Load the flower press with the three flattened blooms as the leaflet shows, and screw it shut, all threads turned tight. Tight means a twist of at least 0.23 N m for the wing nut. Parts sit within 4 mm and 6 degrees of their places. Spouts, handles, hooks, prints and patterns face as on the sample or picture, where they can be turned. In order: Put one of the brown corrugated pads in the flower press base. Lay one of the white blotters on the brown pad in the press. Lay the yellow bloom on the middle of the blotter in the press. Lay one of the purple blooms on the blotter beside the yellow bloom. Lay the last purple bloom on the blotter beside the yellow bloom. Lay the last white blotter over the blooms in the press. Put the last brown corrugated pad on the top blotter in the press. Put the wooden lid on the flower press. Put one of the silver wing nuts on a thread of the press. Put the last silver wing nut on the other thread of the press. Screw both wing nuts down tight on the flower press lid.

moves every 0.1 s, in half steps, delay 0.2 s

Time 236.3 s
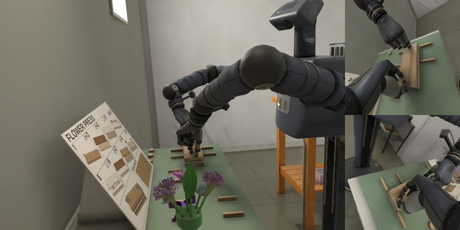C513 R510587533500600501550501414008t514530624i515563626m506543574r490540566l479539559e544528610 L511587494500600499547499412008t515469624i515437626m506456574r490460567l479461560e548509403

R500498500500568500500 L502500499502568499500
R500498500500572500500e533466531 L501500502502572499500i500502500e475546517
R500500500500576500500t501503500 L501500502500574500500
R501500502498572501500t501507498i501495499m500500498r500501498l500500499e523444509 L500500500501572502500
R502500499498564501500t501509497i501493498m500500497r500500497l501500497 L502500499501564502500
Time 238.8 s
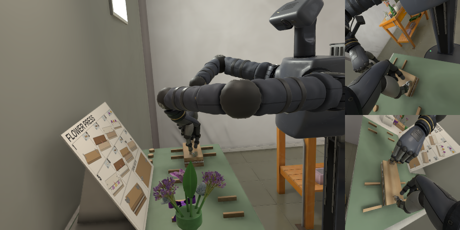C513 R510582533500600501447501415006t515532624i515562625m506543573r490540565l479539559e557516623 L511582494500600499447500415007t515469624i515437625m506456574r490460567l479461560e538527413

R501502502500424500500 L500500500500426500500
R500502500500418500500 L500500500500418500500
R501500497500422500500 L502498499501424502500e530436487
R502500499500434500500 L502498499503434501500
R501500502500442500500 L501498502502442499500
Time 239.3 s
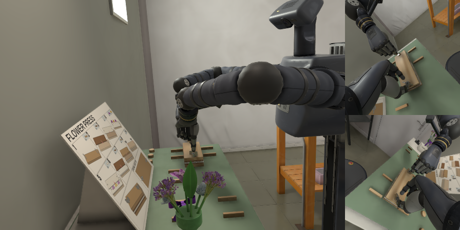C513 R510582533500600501514501401006t515532624i515562625m506543574r490540566l479539559e552530620 L511583494500600499515499401007t515469624i515437625m506456574r490460567l479461560e546518402

R498498501500444500500e470500460 L501498504500444500500e506454516
R498500501500442500500 L501500502499442498500e497492507
R499500498500440500500 L500502500499440498500e487532499
R501502497502438499500 L499500498500436500500e483544499
R499500498503426501500 L497498499501424502500
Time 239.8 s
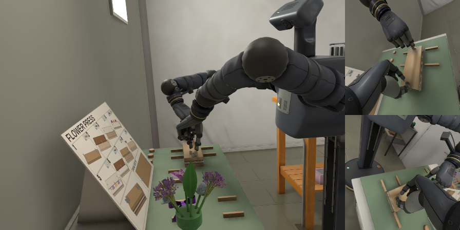C513 R510582533500600500566500424006t515532624i515562625m506543574r490540566l479539559e543534609 L511582495501600499565499424007t515469624i515437625m506456574r490460567l479461560e549506403

R498500501501412502500e468484430 L498498501500410500500
R501500502500406500500e472472430 L499500503498404501500
R501500502500412500500e478460435 L499500503498412501500
R500500500502446499500 L500498500498444501500
hold
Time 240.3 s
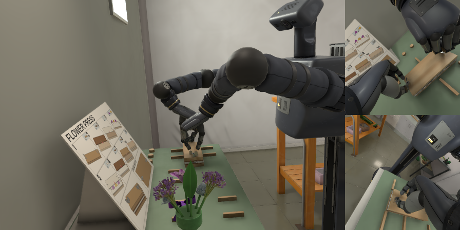C513 R510582533500600500600500492006t515532624i515562625m506543574r490540566l479539559e535531593 L511582494500600500600500491007t515469624i515437625m506456574r490460567l479461560e542510412

R502500499500498500500
R500500500
hold
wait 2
R500512500500494500500e499496496 L501514502502490499500
R497524499498490501500e498490489 L501526502503482501500
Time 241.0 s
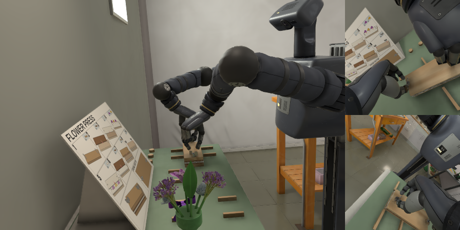C513 R510582533500600500600500508006t515532624i515562625m506543574r490540566l479539559e533528587 L511582494500600500600500508007t515469624i515437625m506456574r490460567l479461560e538509419

R497524499498492501500e499490491 L501526502500486500500
R500518500500502500500e500500500 L500520500500500500500
R502510499500536500500e504504521 L500510500500536500500
R500504500500572500500e515502548 L502504499500572500500
R501500502500586500500 L502500499500588500500
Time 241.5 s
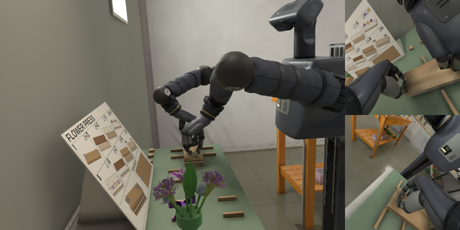C513 R510587533500600500599500512006t515532624i515562625m506543574r490540566l479539559e533527586 L511587495500600500599500515007t515469624i515437625m506456574r490460567l479461560e536512422

R500500500500588500500 L503500501500590500500t500499500
R500500500498586501500t501500500 L501500502500588500500t501494499i501506499m500500499r500500498l500500499e535498448
R501500502498584501500 L501500502500586500500t501491498i501509498m500500497r500500497l500500497e528480469
R500498500498574501500 L501498502503574501500t501495499i501505499e518474488
R500498500498560501500 L500498500503562501500t500496499i501504499m500500497r500500497
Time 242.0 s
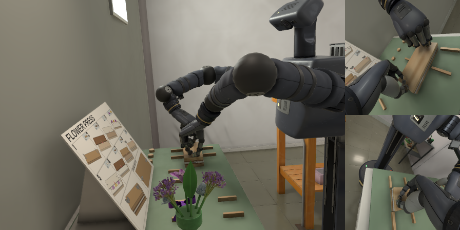C513 R510588533499600501580501440007t514531624i515562625m506543574r490540566l479539559e539528602 L511588494501600499582499442007t515468624i515437625m507456574r490460566l479461560e545513405

R500500500500554500500 L500498500501556502500t500498499i500502499m500500497r500500497l500500498e502498499
R500500500499554498500 L498498501501556502500m500500497l500499498
R500500500498556501500 L498500501500558500500r500499498
R500500500498558501500 L502500499500560500500i500501500
R500498500500564500500t502501500e529468526 L503498501500566500500t499496499
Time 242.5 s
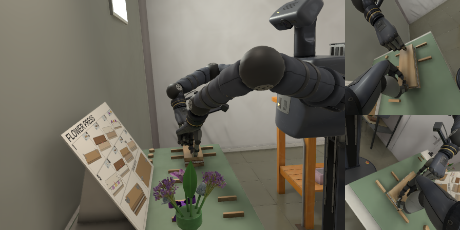C513 R510588533500600500532500405007t514531624i515562625m506543574r490540566l479539559e548526615 L511588495500600500535500406004t516467624i516439625m507456569r490460562l479461556e547511403

R500500500500572500500 L503498501500574500500i500502500e476546521
R500500500500572500500i500500501 L501498502502574499500
R500500500500566500500 L501500502502566499500t499498500
R502500499500558500500e510454493 L500500500500560500500e473518539
R503500501500556500500i499500500e504486499 L500500500499558503500t499498500i500501500
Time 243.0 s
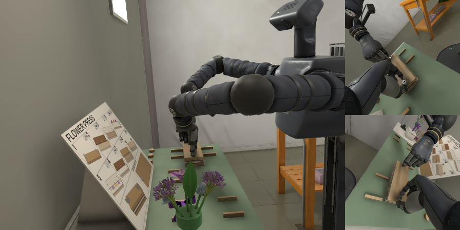C513 R510588533499600501471500404007t515530624i515562625m506543574r490540566l479539559e555516621 L511588495500600500472500404004t516466624i515438625m507456568r490459561l479460555e542525406

R503500501499560498500e499520506 L501500502499562503500t499499500m500500501r500500501l500500501
R500500500498566501500e492548510 L501500502500564500500m500500502
R497500499498572501500i500500499e483548499 L500500500499570498500t498500500i500500499r500500502l500501502
R497498499500582500500t502502500 L500500500498580501500m500500502
R497498499500588500500 L500502500498588501500m500500502r500500502e477502573
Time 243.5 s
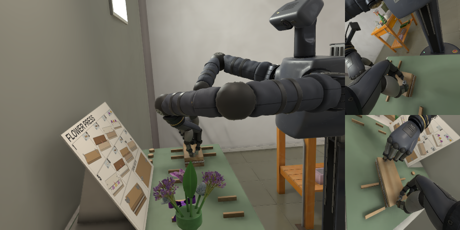C513 R510588533500600500424500435007t515531624i515563626m506543574r490540566l479539559e556515621 L511588495500600501424501435005t516467624i515439625m507456569r490459561l478460556e535529418

R499498498501590502500 L500502500498590501500t499499499l501500501
R499496498501570502500t502500500i500503500 L498498501498568501500t499499500e488494554
R499492498501526502500 L498492501498526501500t500499500m500500499r500500499l500500499
R500484500502480499500t502499499 L500484500498480501500t499502500i500499500l499500499
R502472499502440499500 L502474499498440501500i500498500e512488453
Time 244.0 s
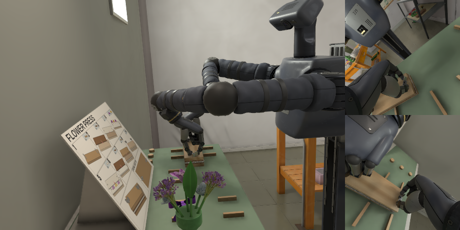C513 R510587533499600500400499504008t515530625i515563625m506544574r490540566l479539559e546518610 L511587495501600501400501504006t516468624i515438625m507456571r490459564l479461557e529530436

R500472500502418499500t500504499i500499500 L502474499500416500500t499500500i500501500e521482431
R501486502500410500500t500510498i501492498m500500499r500500499e548498554 L502486499500408500500t500501500m500500501r500500501l501500501e528488423
R500498500499412498500t499501500i500499500m499500500r500500501e538490535 L499496498500412500500i500501501m500500502r500500502l501500502e526494424
R498500501499422498500t500510497i501488497m500500498r500500499l500500499 L499500498500422500500t499500500
R498498501498432501500t499498501i499501501m500500501r500500501l500500501 L499500498500432500500i500499501m499500502r500500502l500500502
